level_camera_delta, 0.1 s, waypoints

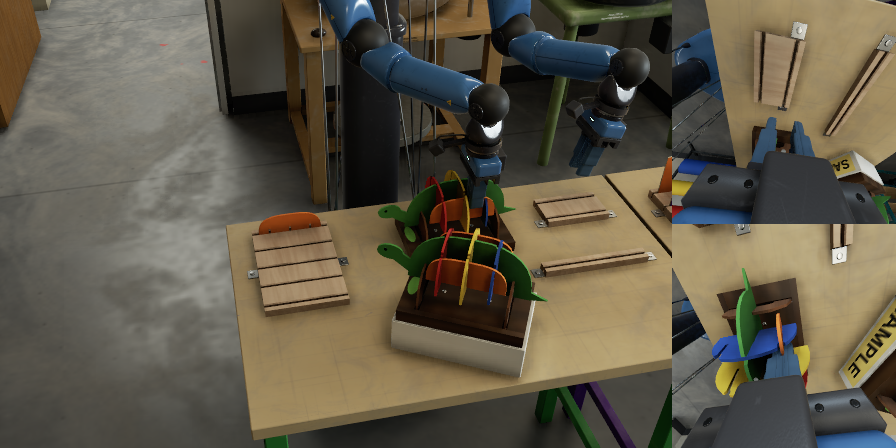R 258 895 1222, -1 100 5, 19 5 -98, 3. L 488 875 1308, -25 97 -5, 19 0 -98, 22. Base. Camera 1017, -1 61 79, 100 2 0

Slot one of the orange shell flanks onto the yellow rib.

R500500500500500500519 L500500500500501500500 B500500500
